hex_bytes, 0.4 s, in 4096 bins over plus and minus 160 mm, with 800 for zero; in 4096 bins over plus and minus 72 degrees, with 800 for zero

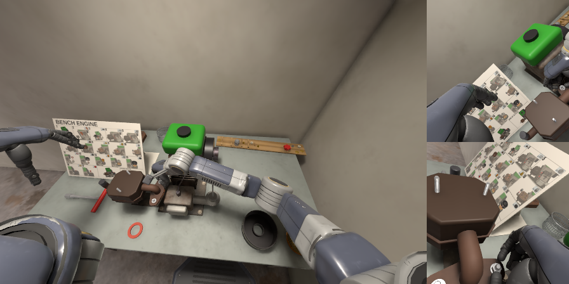R -226 566 291, -18 97 -18, -72 0 69, 8, tips 17 31 106, 18 63 108, 6 44 74, -10 40 66, -21 39 59. L -409 312 219, 0 100 0, -25 0 -97, 96, tips 15 12 123, 21 -106 124, 4 -106 125, -13 -107 122, -28 -104 102. Base. Head 5 47. Camera 674, 0 73 68, 100 0 0

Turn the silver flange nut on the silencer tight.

8047FF7FF85E7FF696FEC8028418037FF7C17FF800800800800800800800800800800800800800800800000800800800800800800800800800800800800800800800800800800800800
